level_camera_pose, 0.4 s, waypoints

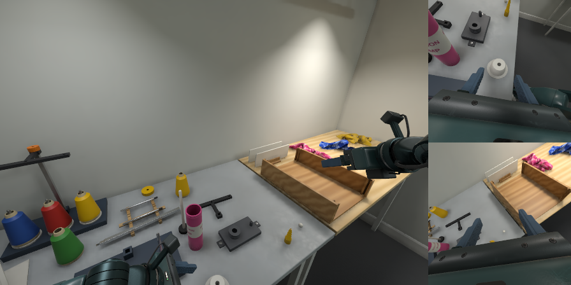R 358 242 397, -7 61 79, 100 0 8, 80. L -41 467 216, 64 69 34, 47 -1 -88, 66. Base. Head -5 24. Camera 559, 0 41 91, 100 0 0
R589561349493561579600500508080 L490617304564569534547499412066 B500500500 E500500

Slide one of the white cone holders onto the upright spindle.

L503631311564569533547499412066
